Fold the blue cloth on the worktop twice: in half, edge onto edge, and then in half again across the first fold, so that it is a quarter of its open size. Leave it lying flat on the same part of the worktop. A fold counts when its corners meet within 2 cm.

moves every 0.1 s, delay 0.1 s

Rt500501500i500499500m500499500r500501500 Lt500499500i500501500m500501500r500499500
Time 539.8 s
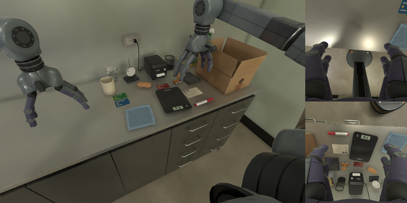C542 R554587401500600500412500453151t522413676i522587676m478587676r478413676e616539318 L417593341500600500588500547151t522588676i522412676m478412676r478588676e372540246

R496502498500497500500t500509500i500491500m500491500r500509500 L504502502500498500500t500491500i500509500m500509500r500491500
R490507496500494500500t500512500i500488500m500488500r500512500 L510506506500494500500t500488500i500512500m500512500r500488500
R484512494500490500500t500511500i500489500m500489500r500511500 L516510511500490500500t500489500i500511500m500511500r500489500
R479516493500486500500t500508499i500490499m500490499r500510499 L520513515500487500500t500492500i500511500m500511500r500489500
R476517493500484500500t500505500i500489500m500489500r500511500 L524515517500485500500t500495500i500511500m500511500r500489500
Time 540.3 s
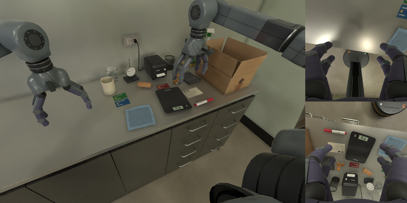C542 R548591399500600500418500443130t522425676i522574676m478574676r478426676e616539318 L422596344500600500582500557130t522575676i522425676m478425676r478575676e374540249

R474518491500483500500t500505500i500489500m500489500r500511500 L526516517500483500500t500495500i500511500m500511500r500489500
R474518491500483500500t500506500i500488500m500488500r500512500 L526516518501483500500t500494500i500511500m500511500r500489500
R475519491500483501500t500508500i500489500m500489500r500511500 L526516518501483500500t500493500i500511500m500511500r500489500
R476519491500483501500t500508500i500489500m500489500r500511500 L526516517500483500500t500492500i500511500m500511500r500489500
R476519491500483501500t500508500i500488500m500488500r500512500 L525516517501483500500t500492500i500511500m500511500r500489500
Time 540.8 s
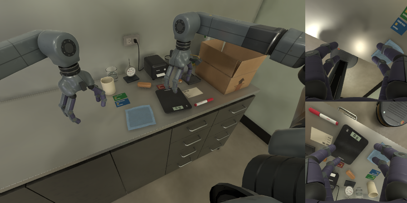C542 R534601395500600500441500419103t522436676i522557676m478557676r478443676e612538322 L437605354500600499560501580104t522565676i522442676m478442676r478558676e382543262

R476518492500483500500t500509500i500488500m500488500r500512500 L525517516501483500500t500491500i500512500m500512500r500488500
R477518492500483500500t500509500i500488500m500488500r500512500 L524517515500482500500t500491500i500512500m500512500r500488500
R477518492500483501500t500509500i500488500m500488500r500512500 L523516516501482500500t500491500i500512500m500512500r500488500
R478519492500483501500t500509500i500488500m500488500r500512500 L523516516501483500500t500491500i500512500m500512500r500488500
R479518492500483500500t500512500i500495500m500495500r500505500 L523517515501483500500t500489500i500505500m500505500r500495500
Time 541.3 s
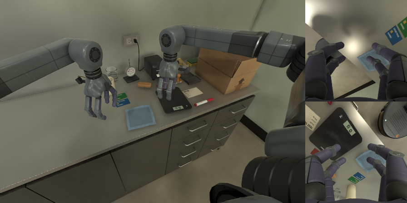C542 R521612390500600500470500405072t522449676i522540676m478540676r478460676e606537327 L450614363500600500529501596073t522551676i522459676m478459676r478541676e393546272

R479518492500483500500t500512500i500495500m500495500r500505500 L522517515501483500500t500488500i500506500m500505500r500495500
R479518493501483501500t500512500i500497500m500497500r500503500 L521516515501483500500t500488500m500504500r500496500
R480519493501483501500t500503500i500493499m500493499r500507499 L521516514500483500500t500497499i500506499m500506499r500494499
R481519493500483501500t500511497i500480494m500480494r500520494 L520516513500483500500t500489497i500520495m500520495r500480495
R481518493500483500500t500504499i500496499m500496499r500504499 L519515513501484500500t500496499i500505499m500504499r500496499
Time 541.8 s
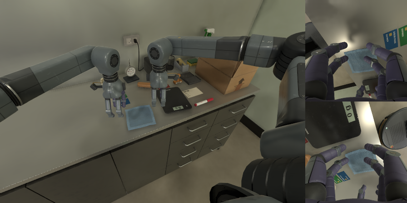C542 R510622387500600500503500400048t522464676i522531676m478531676r478469676e600538332 L462623371500600499497501600050t522537676i522468676m478468676r478532676e405551281

R484515494500486500500t500512498i500489497m500489497r500511497 L516513511501486500500t500488498i500513497m500513497r500487497
R487512495500489501500t500498502i500511503m500511503r500489503 L512511508501489500500t500501501i500490502m500490502r500510502
R493507497500493501500 L507506504501493500500
L503502501
Rt500498500 L501500500t500502501i500495501
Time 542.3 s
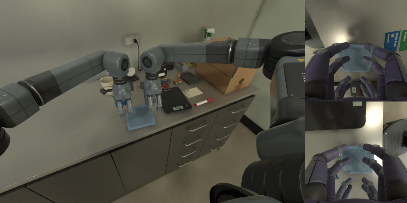C542 R503629384500600500524500403043t522468676i522530676m478530676r478470676e594539335 L469629376500600500476500597042t522531675i522470675m478470675r478530675e414554285

hold
R499500500
R499504500 L499503500
R499510500500499500500 L499509499500499500500
R499515500 L499516499
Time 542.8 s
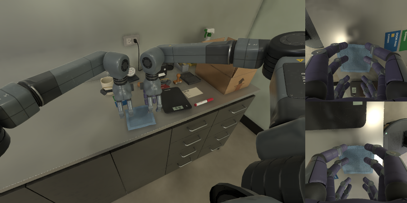C542 R503630384500600500524500403046t522467676i522532676m478532676r478468676e594539335 L469630376500600500476500597046t522533676i522468676m478468675r478533675e414554285

R499519500500499500500 L499520499500499500500
R499521500 L500520499
R500518500e494500503 L500518499
R500514499e496500502 L500514499
R499509499 L500510499
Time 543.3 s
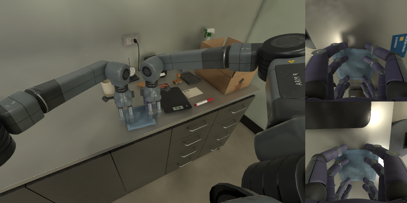C542 R503640384500600500525500403046t522467676i522532676m478532676r478468676e592541337 L469640375500600500475500597046t522533676i522468676m478468675r478533675e415559285

R500505499 L500505500
hold
Lm500500501r500500501
L499502500
Rt500501500i500499500 Lt500499500i500501500
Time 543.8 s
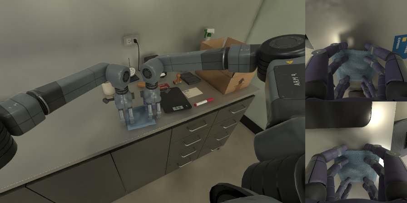C542 R502642384499600500525500403046t522467676i522532676m478532676r478467676e591541337 L469642375500600500475500597046t522533676i522468676m478468676r478532675e415560286

Rt500505500i500495500m500496500r500504500 Lt500495500i500505500m500504500r500496500
R500501500 L499501500m500505500r500495500
R500500500t500505500i500495500m500496500r500504500 Lt500495500i500505500
Rt500505500i500495500m500496500r500504500 L500501500t500495500i500505500m500505500r500495500
Rt500505500i500495500m500496500r500504500 Lt500495500i500505500m500505500r500496500
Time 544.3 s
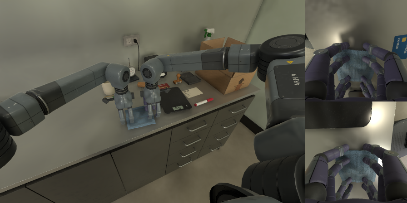C542 R502641384499600500525500403035t522473676i522527676m478528675r478471676e591541337 L469641375500600500475500597035t522527676i522473676m478472676r478528676e415560285

Rt500505500i500495500m500496500r500504500 Lt500495500i500505500r500496500
Rt500505500i500495500m500496500r500504500 Lt500495500i500505500m500504500r500496500
Rt500505500i500495500m500496500r500504500 Lt500495500i500505500m500504500r500496500
Rt500505500i500495500m500496500r500504500 Lt500495500i500505500m500504500r500496500
Rt500505500i500495500m500496500r500504500 Lt500495500i500505500m500504500r500496500
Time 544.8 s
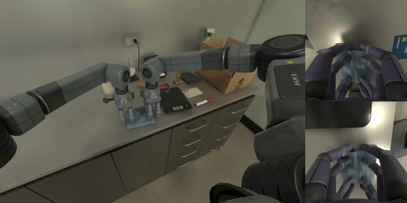C542 R502641384500600500525500403020t522481676i522520676m478523675r478477675e591541337 L469641375500600500475500597020t522519676i522480676m478478676r478523675e415560285

Rt500505500i500495500m500496500r500504500 Lt500495500i500505500m500504500r500496500
Rt500505500i500495500m500496500r500504500 Lt500495500i500505500m500504500r500496500
Rt500505500i500495500m500496500r500504500 Lt500495500i500505500m500504500r500496500
Rt500505500i500495500m500496501r500504501 Lt500495500i500505500m500504500r500496500
Rt500505500i500495500m500496501r500504501 Lt500495500i500505500m500504500
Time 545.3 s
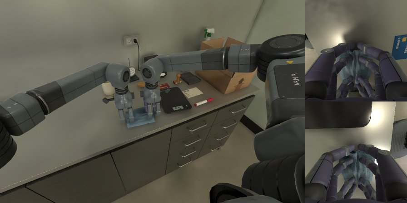C542 R502641384500600500525500403005t522489676i522513676m478517675r478482675e591541337 L469641375500600500475500597005t522511676i522487676m478483675r478517675e415560285

Rt500505500i500495500m500496500r500504500 Lt500495500i500505500m500504501r500496501
Rt500505500i500495500m500494500r500506500 Lt500495500i500505500m500504500
Rt500505500i500494500m500494500r500506500 Lt500495500i500506500m500505500r500496500
R500497500t500505500i500493500r500506500 L499496500t500495500i500507500m500506500r500494500
R500490500501500500500t500505499i500492499m500494500r500507499 L499489500501499500500t500495499i500508499
